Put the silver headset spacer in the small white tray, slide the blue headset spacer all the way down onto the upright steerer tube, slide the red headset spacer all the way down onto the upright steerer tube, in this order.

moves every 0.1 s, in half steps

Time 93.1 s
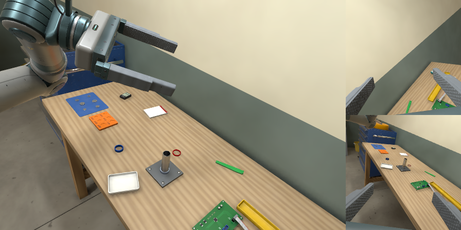C535 R521589226492534594599490512128e462612133 L506538353596527507499527404128e408576402

R496498498 L496498498500500500497
L499510502499498502500
L503528511495494504493
L510556524492488507500
L515586535489480512493
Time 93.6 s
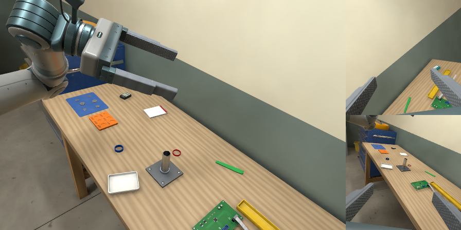C535 R521589226492534594599491512128e462612133 L507542355595529509501525403118e408579401

L517608544485476515500
L515624547483472518493
L511632547483470518500e490564481
L507636545482470520492e487560482
L500638541482470520500e483558482
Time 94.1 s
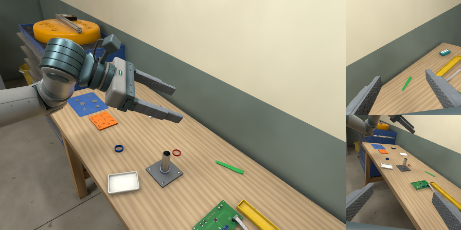C535 R521589226492534594599491512128e462612133 L510568364588542522518515403096e406593397

L493638537481470519493
L484638530482468520500
L477640522482468520493
L465640510482470520500
L455636503481470519494
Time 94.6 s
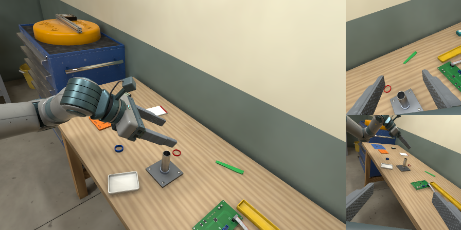C535 R521589226492534594599491512128e462612133 L507600371573559534539505408076e403607391

L449636497483472518500e468540480
L451636498483472518496e463526489
L466634504484476516500e466526486
L486628513488480514500e476538478
L504606518493486510500e486536476
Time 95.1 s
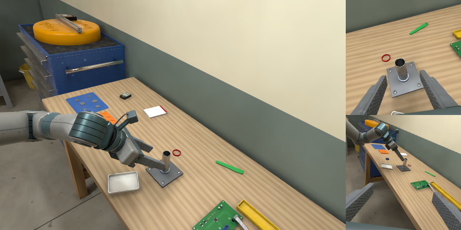C535 R521589226492534594599491512128e462612133 L500628372559571539554500416072e395615387

L516578520
L517546514
L510522507
hold
hold
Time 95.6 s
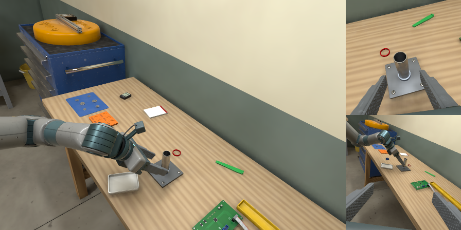C535 R521589226492534594599491512128e462612133 L503637375557572539556501417072e394619385

hold
hold
hold
L497494496
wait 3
L500498500498500499493
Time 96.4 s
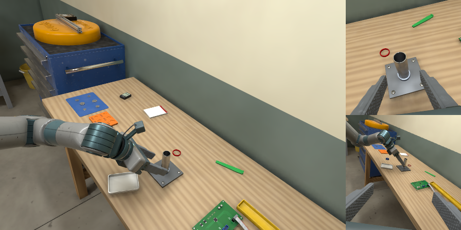C535 R521589226492534594599491512128e462612133 L503637374557572539556501417072e394619385

L506504506
L517514511500500500491
L527524517
L532530522500500500494
L529532518
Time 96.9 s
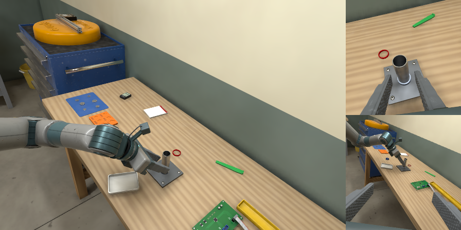C535 R521589226492534594599491512128e462612133 L507640377557572539556500417050e396620384

L521530516500500500497
L515528510
L509524505
L504514502
L500506500
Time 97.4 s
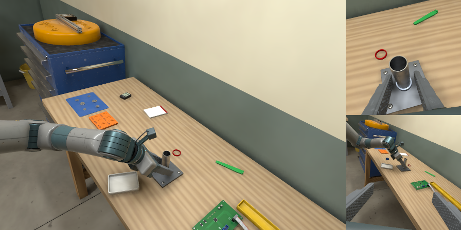C535 R521589226492534594599491512128e462612133 L511646379557572539556500417047e396621382

hold
L498498499501500498460
L498496499501500498460
L498496499500500500462
hold
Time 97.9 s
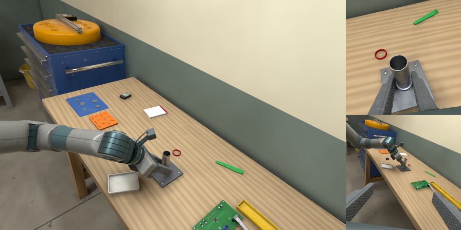C535 R521589226492534594599491512128e462612133 L511647380557572539556500417034e396622382

hold
hold
L498480499
L498462499
L498444499
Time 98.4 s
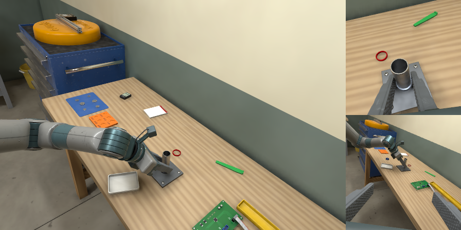C535 R521589226492534594599491512128e462612133 L511643380557572539556500417034e397621383

L498436499
L498428499
L498426499
L498424499
L498426499
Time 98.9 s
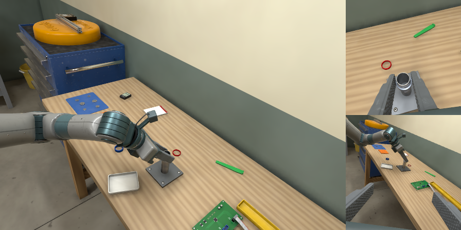C535 R521589226492534594599491512128e462612133 L511629380557572539556500417034e401615386

L493428496500506500500
L484434491501512498500
L467450485501524498500
L451470478500536500500
L441488475500544500500
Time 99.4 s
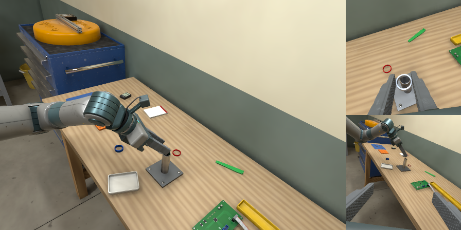C535 R521589226492534594599491512128e462612133 L507619378561572532546500411034e398610390

R498498499 L435498474500548500500
L433506473500548500500
L433508473500548500500
L434510471500548500500
L434512471500548500500
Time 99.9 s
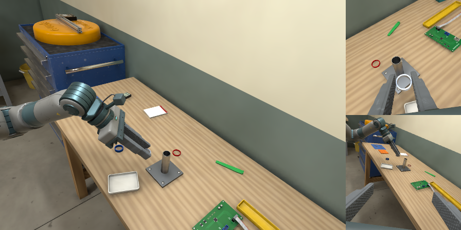C535 R521589226492534594599491512128e462612133 L493621372568572509513500401034e377614387

L434514471500550500500
L433518473500550500500
L433524473500550500500
L433530473499548502500
L436542472499548502500
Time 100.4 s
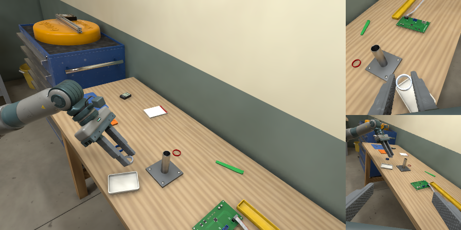C535 R521589226492534594599491512128e462612133 L480625367567573484478500403034e360616381

L439552474499544502500
L455558482500532500500
L473554487500518500500
L486538492
hold
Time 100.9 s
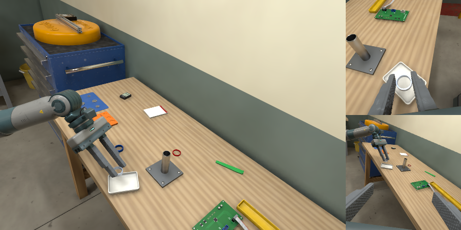C535 R521589226492534594599491512128e462612133 L471637363562573470457499410034e351619376

hold
L498500499
hold
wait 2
L509506496
L518518492501502498500
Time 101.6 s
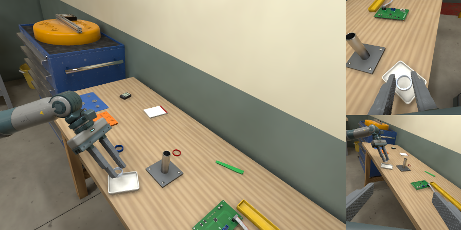C535 R521589226492534594599491512128e462612133 L472638363562573470457499409034e351619375

L525528488
L524534490
L517532493
L509530496
L502526496
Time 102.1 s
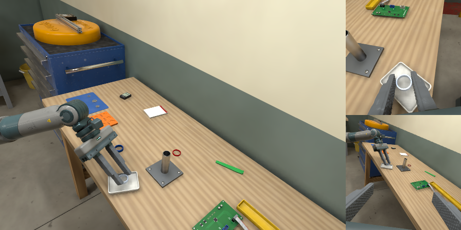C535 R521589226492534594599491512128e462612133 L476644362562573470457500410034e354622374

L499522497500500500510
L499514497500500500506
hold
L498500499
hold
hold
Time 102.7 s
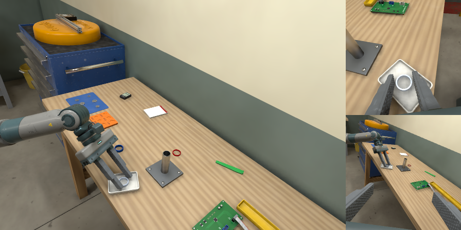C535 R521589226492534594599491512128e462612133 L476648362562573470457500410040e354623373

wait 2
L498478499
L496458500500498500503
L487432511500492500500
L476418523500484500505
L467424539500472500500
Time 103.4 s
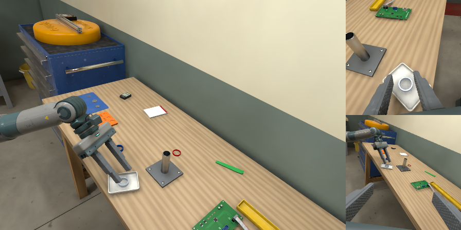C535 R521589226492534594599491512128e462612133 L475639364563573472460500408045e353620375

L464444549500464500503
L467466557500456500500
L469482558500454500503
L471490557500454500500
L471496557502454501503
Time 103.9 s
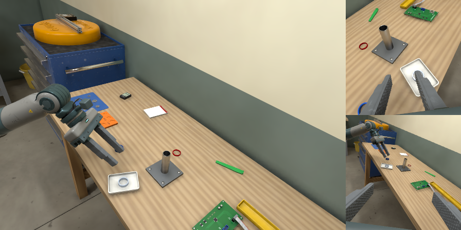C535 R521589226492534594599491512128e462612133 L468631375568573492489499401051e348621372

L472502555502454501500
L472504555502452501504
L472506555500452500500
L472508555500452500503
L472512555500454500500
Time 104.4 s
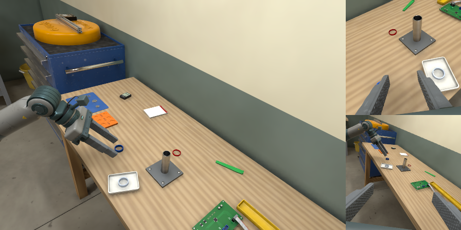C535 R521589226492534594599491512128e462612134 L463633387567573515522499403061e346626366

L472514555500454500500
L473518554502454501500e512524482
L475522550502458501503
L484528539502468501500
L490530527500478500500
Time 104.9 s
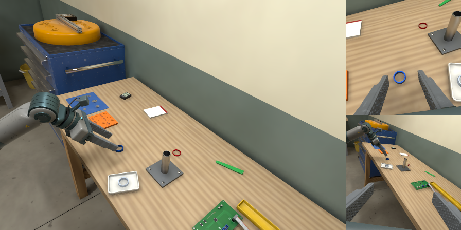C535 R521589226492534594599491512128e462612134 L458637398559573534551500414064e347631361

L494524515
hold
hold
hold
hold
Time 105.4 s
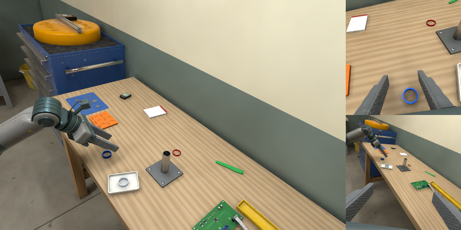C535 R521589226492534594599491512128e462612133 L458640400557573537555500417064e348633359

hold
L487500486
L478504477500500500494
L474512472
L479520475500500500492
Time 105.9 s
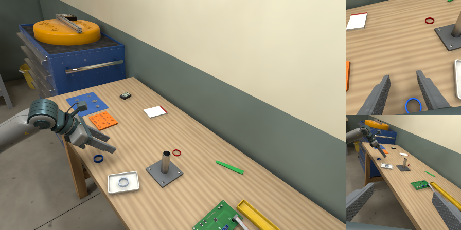C535 R521589226492534594599491512128e462612133 L455641397557573537555500417058e345634356

L495526488
L509530500500500500497
L512530507
L511526506
L504516502
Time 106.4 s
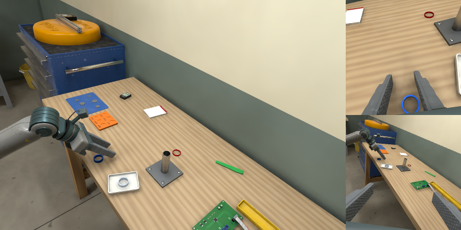C535 R521589226492534594599491512128e462612133 L456647397557574537555500417047e345637353

hold
hold
L498498499500500500460
L498498499500500500460
L498498499500500500471
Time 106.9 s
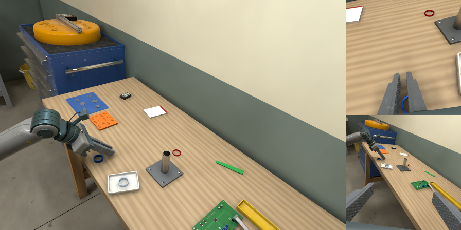C535 R521589226492534594599491512128e462612134 L457649397557574537555500417003e345637352

hold
hold
hold
L486482492
L475470484500502500515
L465464476500512500500
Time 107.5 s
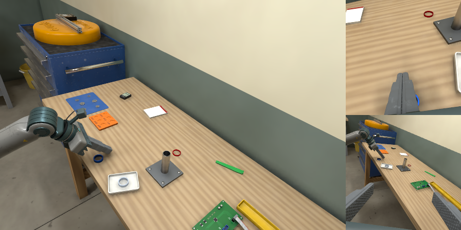C535 R521589226492534594599491512128e462612133 L454646395557574537554500416014e344636352

L461470475500520500528
L463478476500526500500
L466484479499528502514
L468486478499530502500e442450507
L468486478499530502513
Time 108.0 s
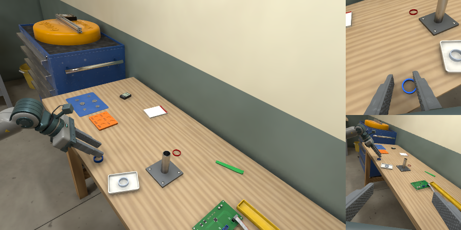C535 R521589226492534594599491512128e462612133 L447642391562574525538500407055e332628352

L468488478500530500500
L468488480500530500509
L471490482500528500500e465468497
L476490485499524502500e479482498
L485494490
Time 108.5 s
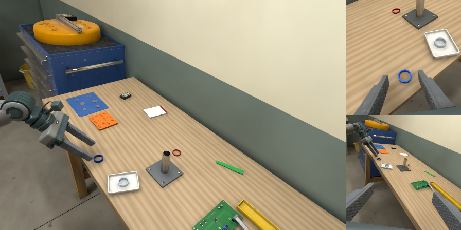C535 R521589226492534594599491512128e462612134 L442641387565575513520500402064e323620352

L492496493
L495498497500502500500
hold
hold
hold
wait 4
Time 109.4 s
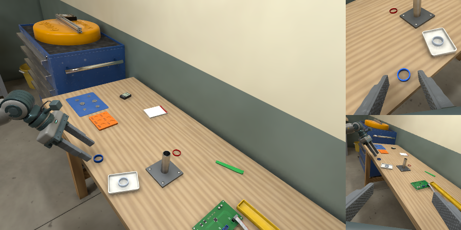C535 R521589226492534594599491512128e462612134 L441640387565575511517500401064e323620352

L512510502500500500494
L528520504500500500486
L537530507
L536534506500500500497
L526532503
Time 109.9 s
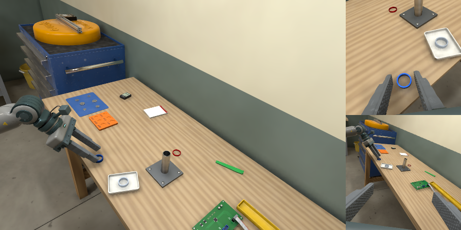C535 R521589226492534594599491512128e462612134 L447646388565575511517499401047e327623353

L515528501
L507518499
hold
hold
L498500499501500498460
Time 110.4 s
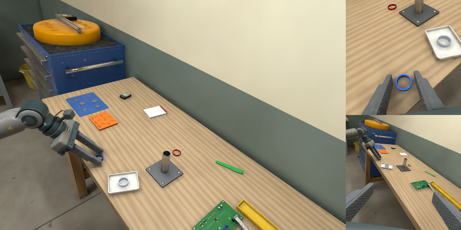C535 R521589226492534594599491512128e462612134 L449649388565575511517500401047e329625353

L498498499501500498460
L498498499500500500460
L498498499500500500490
L498498499500500500490
L498498499500500500490
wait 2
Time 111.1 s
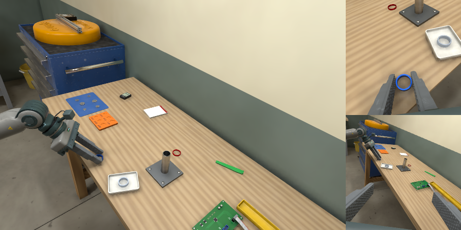C535 R521589226492534594599491512128e462612134 L449649388565575511517500401034e329625353

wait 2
L501480498
L505460498500498500500
L522432496500492500500
L540414494500488500500
L562404490502484501500
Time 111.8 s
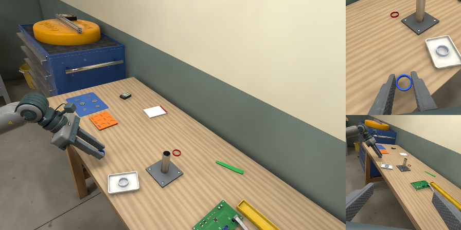C535 R521589226492534594599491512128e462612134 L451642388565575512519499402034e333624359

L579404488502484501500
L596414486500482500500
L606426485501484498500
L614440482501484498500e642458595
L620454481501486498500e644448587
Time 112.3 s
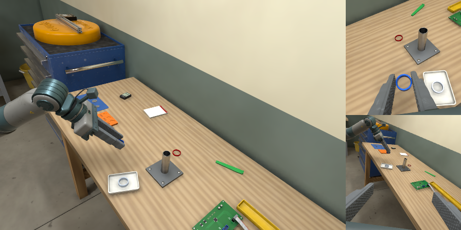C535 R521589226492534594599491512128e462612134 L472624385562575521532500405034e358618379

R497498496 L622466480501486498500e641440579
L622476480501488498500
L619482482500488500500
L612488483500490500500
L602496485499492497500
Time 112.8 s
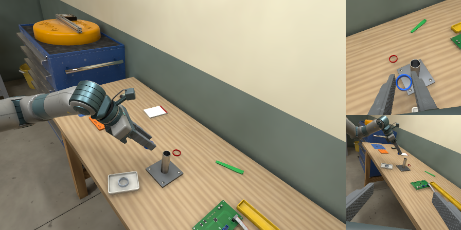C535 R521589226492534594599491512128e462612133 L495619382560575527540501409034e387605393

L588504484499492497500
L566516488
L541524491
L520522493
hold
